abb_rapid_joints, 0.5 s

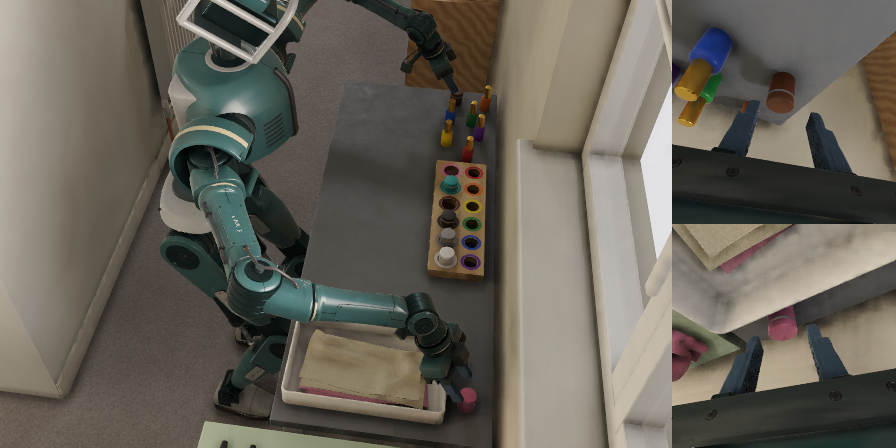R joints 92 64 -108 79 -101 50 -146, 586 -464 68, 47 -9 -88, 21 98 1, 47. L joints 74 81 -85 106 62 -62 52, 483 462 74, 44 17 -88, -34 94 1, 50. Torso joints 374. Base. Camera 491 -1268 1399, -12 65 -75, 98 19 0
T_ROB_R: MoveAbsJ [92.2,63.9,-107.6,79.1,-101.3,49.8,-146.0], vmax, fine, tool0;
T_ROB_R: g_MoveTo 46.9;
T_ROB_L: MoveAbsJ [73.6,81.1,-84.9,105.5,61.9,-61.5,52.5], vmax, fine, tool0;
T_ROB_L: g_MoveTo 49.9;
Set_torso [373.8];
Set_base [0.0,0.0,0.0];

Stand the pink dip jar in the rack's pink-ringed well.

T_ROB_R: MoveAbsJ [90.0,61.9,-107.9,76.2,-101.6,47.6,-146.1], vmax, fine, tool0;
Set_base [0.1,-0.2,0.0];
